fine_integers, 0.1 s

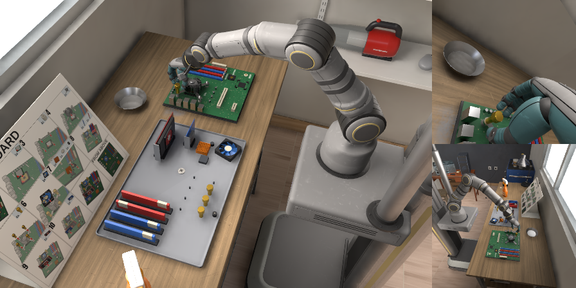R 585 -96 88, 1 0 -100, 87 -50 1, 26, tips 12 20 104, 18 59 105, 3 59 105. Base. Camera 207 797 926, 18 -63 -76, -95 -31 3
58530,-9570,8842,27163,15696,82,2639,1204,1978,10399,1792,5901,10490,312,5854,10508,0,0,0

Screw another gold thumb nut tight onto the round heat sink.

53627,-2183,9592,26699,16542,59,2642,1221,1970,10401,1730,5935,10503,316,5813,10508,1,-8,-4
